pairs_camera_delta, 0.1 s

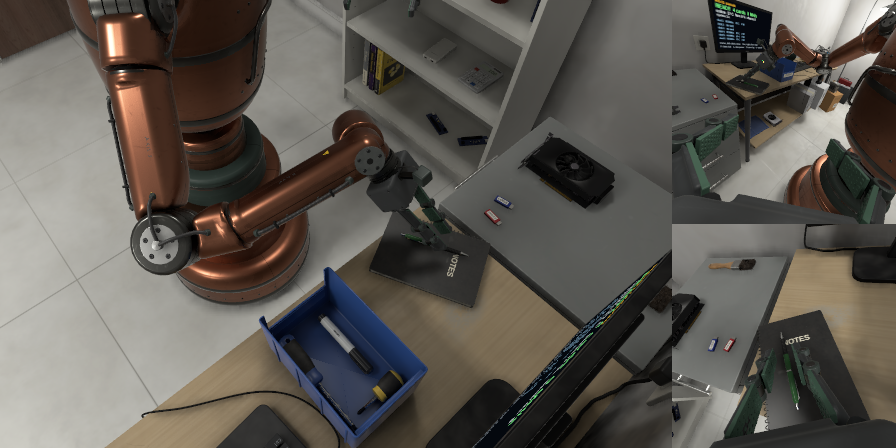R 199 18 940, 62 62 48, -38 77 -51, 30. L 96 -489 1111, -22 96 -16, -97 -19 17, 138. Camera 857, 0 -55 -84

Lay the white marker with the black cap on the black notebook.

R: position x=-2 y=-7 z=-9 rotation rx=+0.0 ry=+0.4 rz=-0.3 grip=+4 | L: position x=+0 y=+0 z=+0
